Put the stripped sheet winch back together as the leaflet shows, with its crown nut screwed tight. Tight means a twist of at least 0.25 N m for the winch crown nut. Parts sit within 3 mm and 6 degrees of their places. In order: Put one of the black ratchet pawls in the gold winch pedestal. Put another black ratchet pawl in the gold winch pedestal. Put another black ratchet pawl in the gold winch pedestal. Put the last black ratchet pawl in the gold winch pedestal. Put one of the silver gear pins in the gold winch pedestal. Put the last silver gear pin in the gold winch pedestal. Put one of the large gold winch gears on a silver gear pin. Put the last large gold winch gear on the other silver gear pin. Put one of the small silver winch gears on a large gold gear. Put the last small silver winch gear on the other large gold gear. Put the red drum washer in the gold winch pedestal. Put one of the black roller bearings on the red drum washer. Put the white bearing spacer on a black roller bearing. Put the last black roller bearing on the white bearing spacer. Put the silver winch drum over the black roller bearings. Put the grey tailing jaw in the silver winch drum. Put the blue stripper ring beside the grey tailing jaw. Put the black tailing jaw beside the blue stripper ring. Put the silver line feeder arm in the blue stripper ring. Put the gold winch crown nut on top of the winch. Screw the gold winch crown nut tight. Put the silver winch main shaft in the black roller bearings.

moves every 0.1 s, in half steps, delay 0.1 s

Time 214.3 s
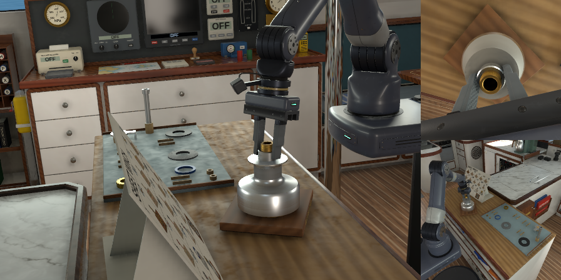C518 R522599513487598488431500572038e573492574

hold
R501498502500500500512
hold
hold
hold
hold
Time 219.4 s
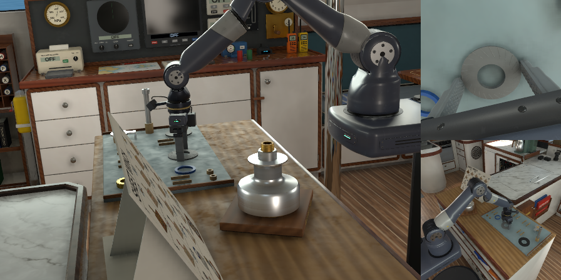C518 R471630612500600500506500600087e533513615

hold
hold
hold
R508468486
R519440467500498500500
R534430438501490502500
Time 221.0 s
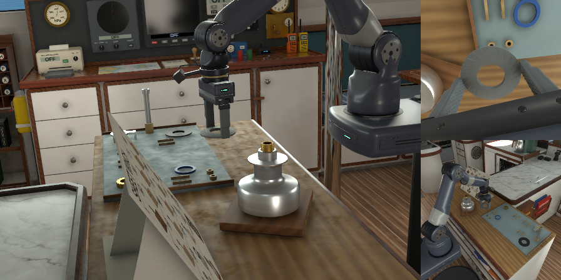C518 R501596554500600499456500590087e562490591

R557460396500470500500
R556464399499472498500
R555466397499472498500
R554472398499476498500
R552480403498482501500
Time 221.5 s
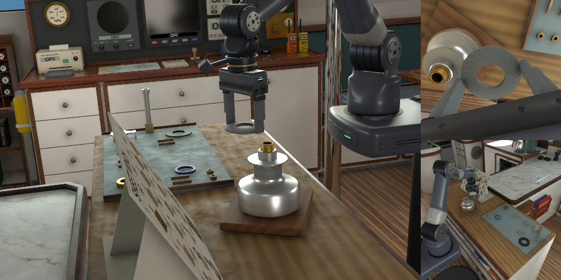C518 R515587527500600500436500576087e570491579

R540504431498490501500
R525524459
R511520483
hold
hold
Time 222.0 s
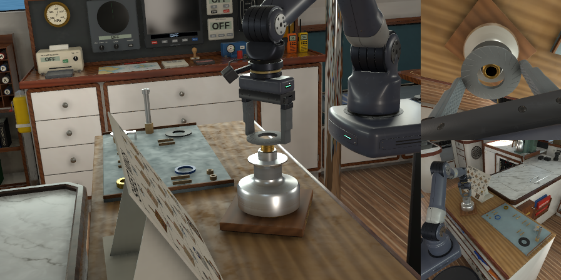C518 R523589513500600500431500572086e571494573

R501498502
hold
hold
R500498504
R500500504
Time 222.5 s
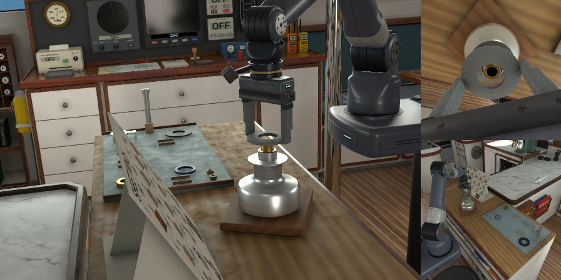C518 R523589513500600500431500572086e571494573

hold
hold
hold
R499516503
R499532503
R501530502
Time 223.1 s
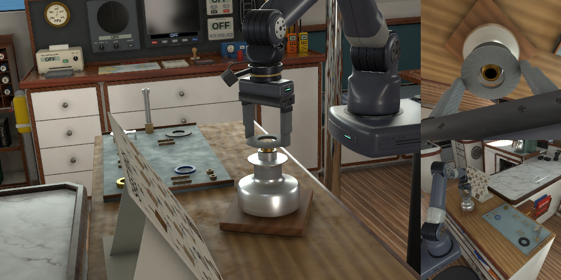C518 R522593513500600500431500572086e570495572

R501520502
R501518502
R502522504
R502520504
R501510502
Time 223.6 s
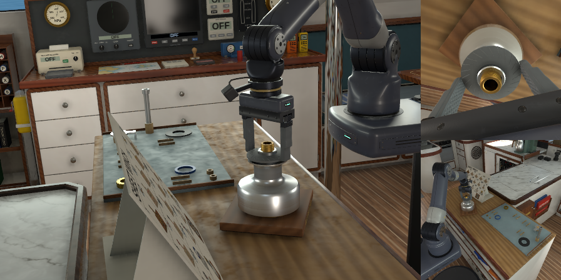C518 R522599513500600500431500572086e569497570

R501502502
hold
hold
R501498502500500500511
hold
hold
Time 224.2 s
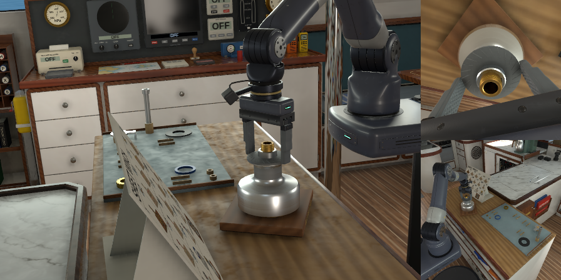C518 R522600513500600500431500572092e569497570

hold
hold
hold
R500466504
R495432512498498501500
R478422535496492502500
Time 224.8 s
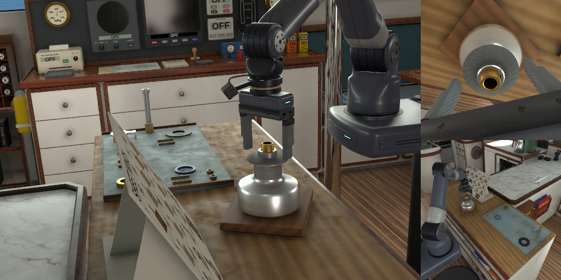C518 R522593514500600499431500572097e570494573

R459430559494488506493
R445458578491484509500
R434488588491482509493
R432512592490482508493
R435524590489482508493
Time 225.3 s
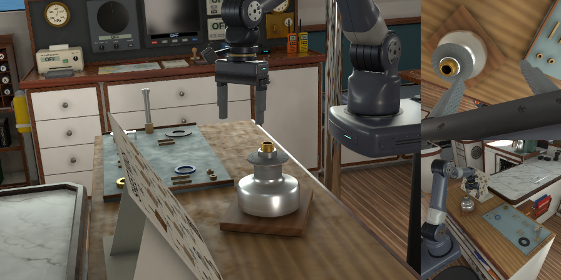C518 R506584535494599491420501561083e569487587

R437534589489480508494
R437542589489480508493
R439546585489482508494
R441550584489482508495
R443554579489482508500
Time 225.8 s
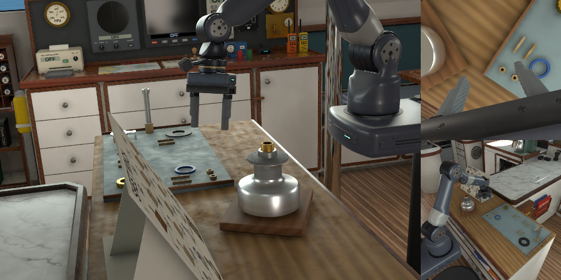C518 R487598560489597477410500544068e559490598

R443558579488482507500
R446562577489484506500
R453564569491486505500
R468564549495490503500
R481556528
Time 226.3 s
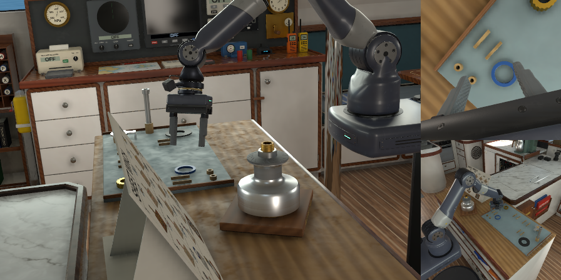C518 R475614577489594468405500532068e543501607

R493534513
hold
hold
hold
R501498502
hold
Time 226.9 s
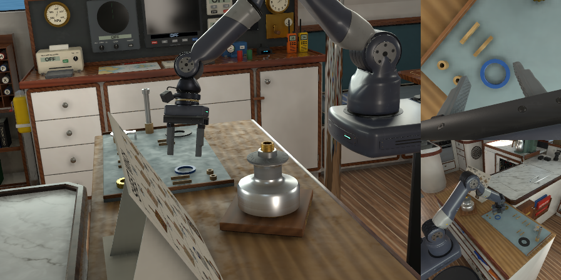C518 R474619579489594468405500532068e540504608

R500512500498500501500
R498536501
R498548501
R500540500
R502522499
R503508501
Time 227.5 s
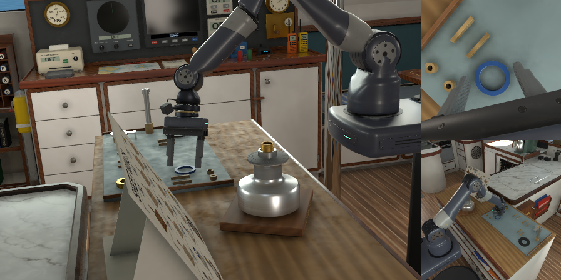C518 R473628578489594467405500532068e536510607

hold
hold
R501498502500500500493
hold
R503498501500500500493
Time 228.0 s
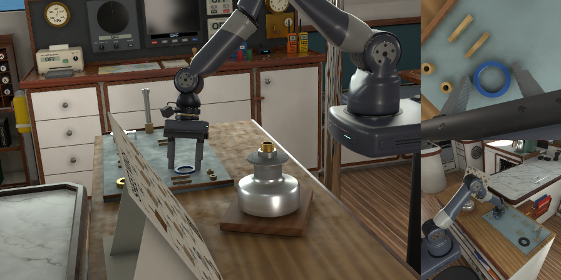C518 R473628578489594467405500532058e536510607

R503498501500500500493
R503498501500500500493
R501498502501500502493
hold
R503500501500500500500
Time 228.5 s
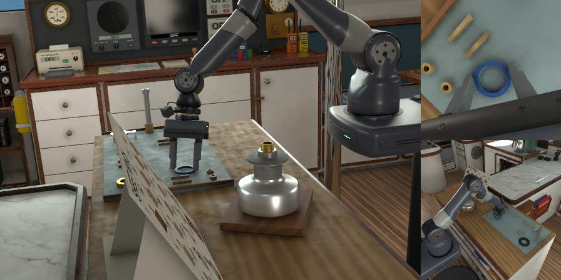C518 R473628578488594468405499532053e536510607

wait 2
R510468490500498500500
R522434474500496500500
R540420448500490500500
R556428426500482500500
R563430415500476500500
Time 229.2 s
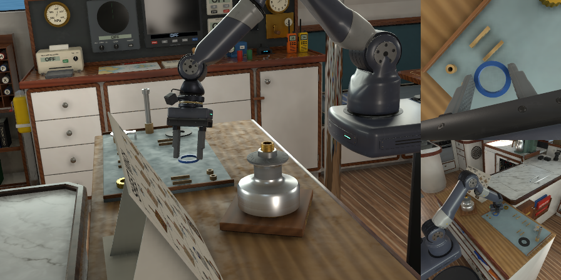C518 R481613567491594467403499524053e546499602

R567434414499474498500
R570436412499474498500
R568442413500474500500
R569442410498474501500
R571444409497474499500
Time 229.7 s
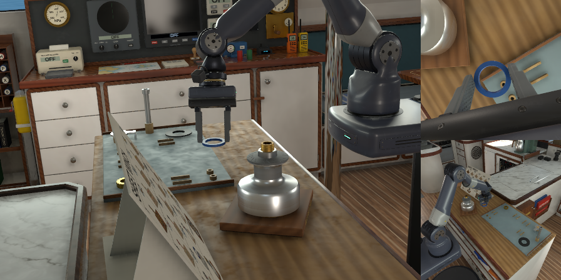C518 R499597543499594466400499500053e560490594

R571448409499474498500
R570452407500474500500
R570458407500478500500
R567468414499482498500
R551496438499488498500
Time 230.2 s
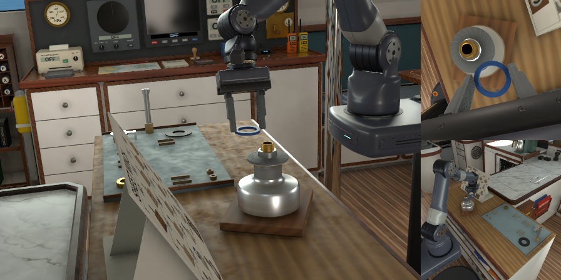C518 R517585519506594467402499480053e570487585

R530520463
R514520483
R504506498498500501500
hold
hold
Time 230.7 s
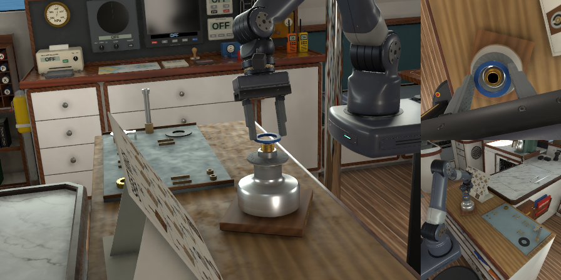C518 R523588512507594466403499476053e571489582

R501516502
R501534502
R501532502
R499518503
R500512504
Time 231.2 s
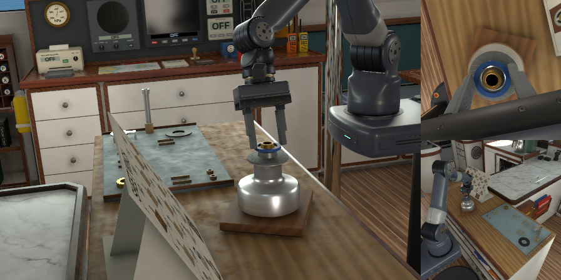C518 R523594512507594466403499476053e569491580

R502510504
R501508502
R501508502
hold
hold
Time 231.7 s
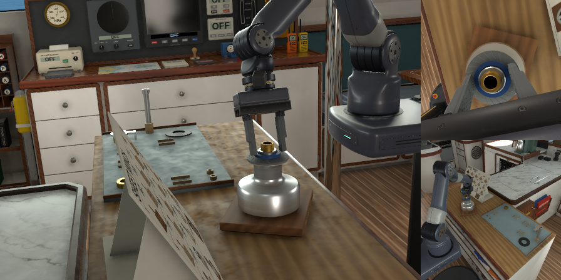C518 R523597512507594466403499476053e568492579

hold
R502500504500500500513
hold
hold
hold
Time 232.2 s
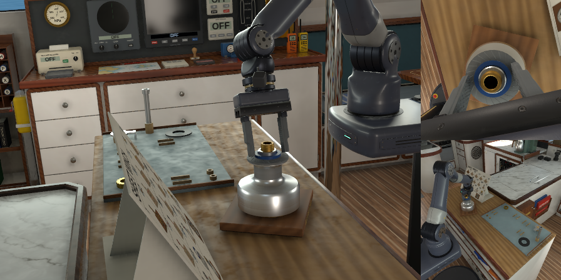C518 R523597512507594466403499476066e568492579

hold
hold
R492478523
R482462551500502500500
R468470583503508501500
R458490607504514500503
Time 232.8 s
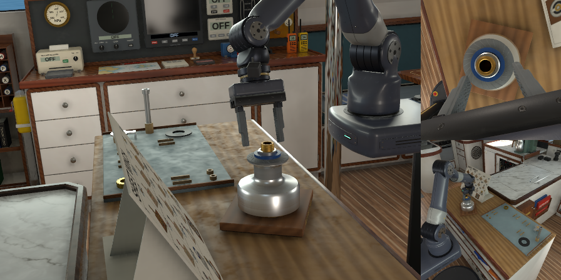C518 R519592522506594467402499479066e569488586

R454502621507520501500
R456506620507524501504
R456508620510528501500
R455512622512528500505
R454512621509528500500
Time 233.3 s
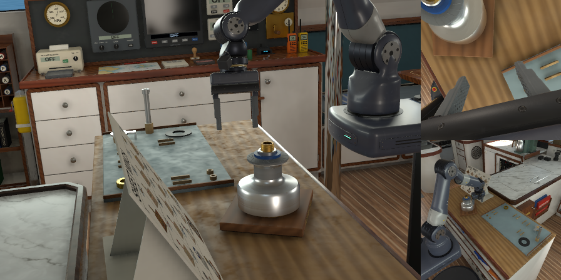C518 R506594555499596473400500502078e567485599

R452514622509528500505
R455514618511528499500
R456516620511528499505
R456516620511528499500
R454518621511528499504
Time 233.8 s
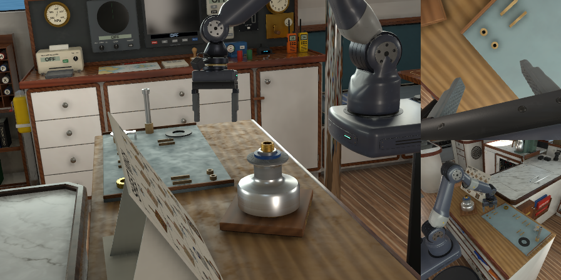C518 R493598588495598482404500528088e560486610

R456518620510528497500
R458520619510528497505
R456520620510528497500
R457520617507528496503
R457522617507528496500
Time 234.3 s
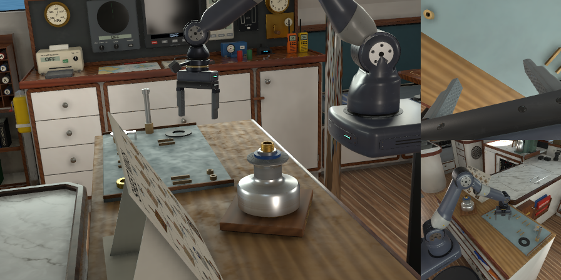C518 R481604621495599491415500552100e551493622

R457524617509528495500
R458526616509528495500
R458526616509526495500
R461528612507522496500
R462534605505516497500
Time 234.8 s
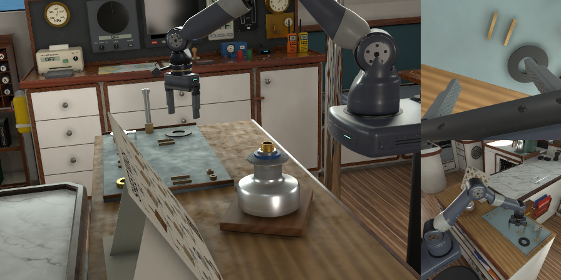C518 R469611653499600499431500572100e539507636

R470542583502510499500
R481544553
R491528525
R498506505503500501500
hold
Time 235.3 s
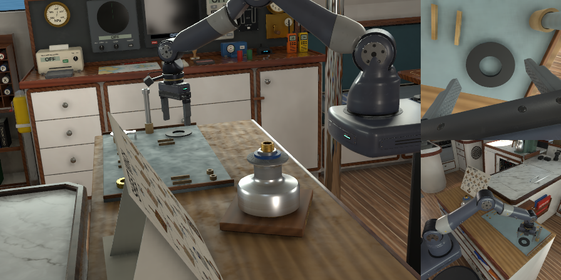C518 R464620666500600500434500575100e534518644

hold
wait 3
R504498498
hold
hold
R502498499
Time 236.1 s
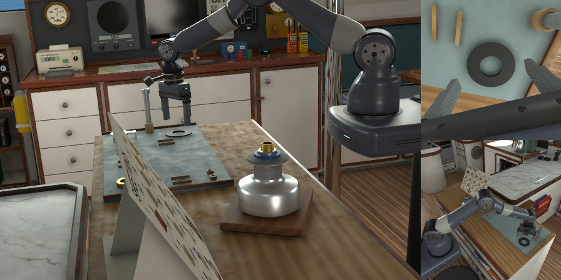C518 R464619666500600500434500575100e534518643

hold
R503512501
R505536502
R505548502
R504540500
R503522501
R503510501
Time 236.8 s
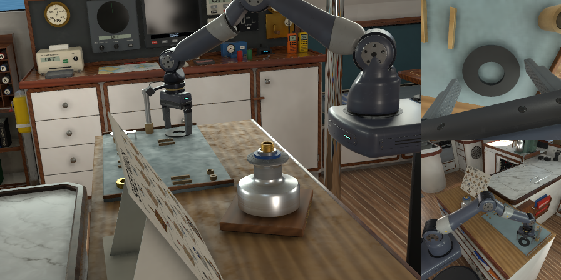C518 R465629666500600500434500575100e532523644

R502500499
hold
R502496499500500500493
hold
R503498501500500500493
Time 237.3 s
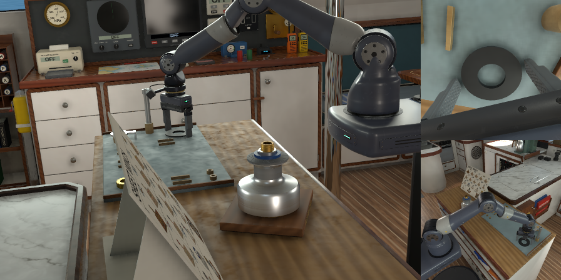C518 R465629666500600500434500575093e532523644

hold
R502498499500500500493
hold
hold
hold
